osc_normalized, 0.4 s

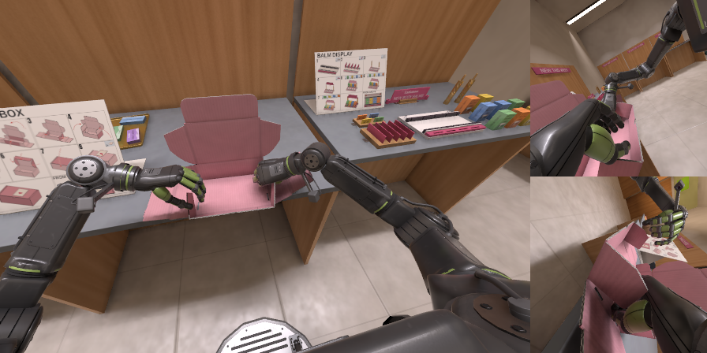R 535 -122 870, 53 6 -85, -2 100 6, 0, tips 14 41 123, 20 53 126, 5 52 123, -13 51 121, -29 51 110. L 439 92 957, -17 -51 -84, -9 86 -50, 24, tips 17 -28 125, 21 -66 125, 4 -66 125, -13 -67 122, -42 -64 109. Base. Camera 99 -18 1356, 68 -16 -71, -23 -97 0

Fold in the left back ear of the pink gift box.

[-0.001, -0.002, -0.026, 0.000, 0.000, 0.000, 1.00, 0.000, 0.000, 0.000, 0.000, 0.000, 0.000, 0.000, 0.000, 0.000, 0.000, 0.000, 0.000, 0.013, -0.017, -0.006, 0.210, 0.240, 0.146, 0.061, -0.017, 0.200, 0.51, 0.000, 0.000, 0.000, 0.000, 0.000, 0.000, 0.000, 0.000, 0.000, 0.000, 0.000, 0.000, 0.000, 0.000, 0.000, 0.000, 0.000, 0.000]
